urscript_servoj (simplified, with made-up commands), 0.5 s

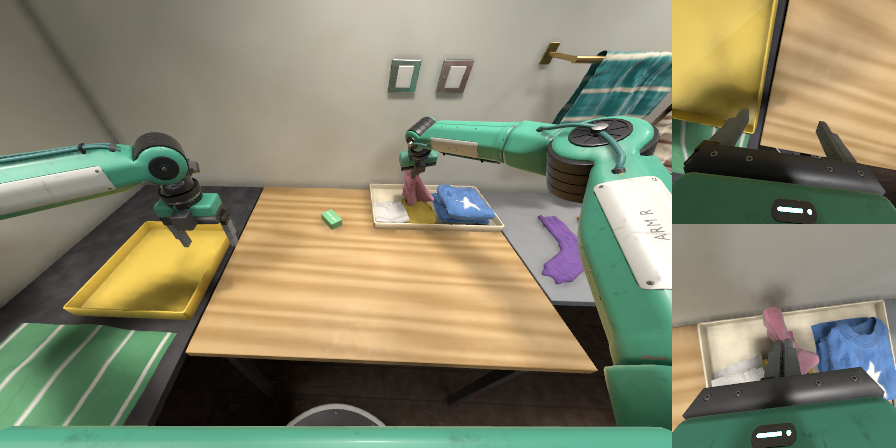R joints 103 22 -124 55 -88 59 35, 865 -289 899, 42 -22 -88, -4 -97 22, 3. L joints 111 62 -106 119 100 -87 57, 495 298 943, 1 -1 -100, 3 -100 1, 100. Torso joints 538. Base. Head 0 43. Camera 138 1 1334, 73 0 -69, 0 -100 0
right: servoj([1.8059, 0.3784, -2.1693, 0.9555, -1.5393, 1.0311, 0.6149])
right: rq_move(248)
left: servoj([1.9405, 1.0776, -1.8548, 2.0788, 1.7375, -1.5156, 0.9980])
left: rq_move(23)
set_torso([0.538])
set_base([0.000, 0.000, 0.0000])
set_head([0.0013, 0.7518])

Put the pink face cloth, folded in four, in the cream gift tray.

right: servoj([1.7793, 0.3184, -2.1529, 0.9318, -1.5879, 1.0653, 0.6603])
right: rq_move(254)
set_base([0.000, 0.000, 0.0001])
